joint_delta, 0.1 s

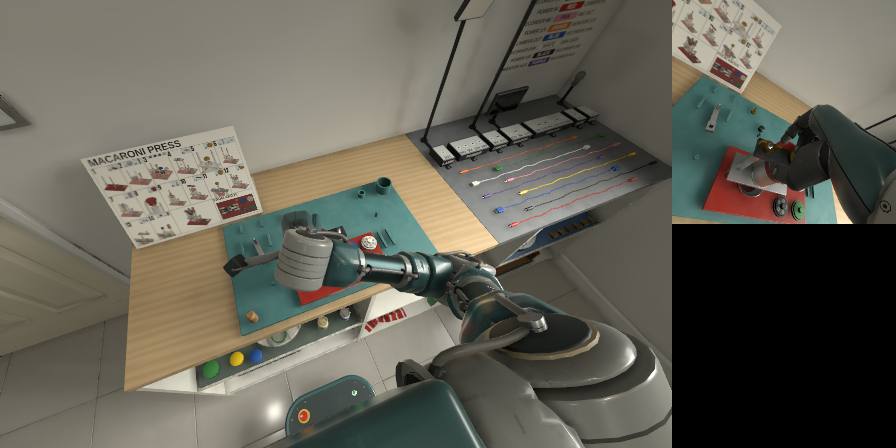R joints 28 29 -55 136 -2 -108 66, 423 -51 254, 14 -2 -99, 98 -15 14, 14, tips 15 29 124, 15 73 125, 6 43 74, -10 41 66, -21 39 59. Torso joints 852. Base. Camera 119 -28 762, 53 -20 -82, -36 -93 0

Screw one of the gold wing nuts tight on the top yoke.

R530492546467613512444489t500504499i501493499m500500499r500500499l501500499 B500500500
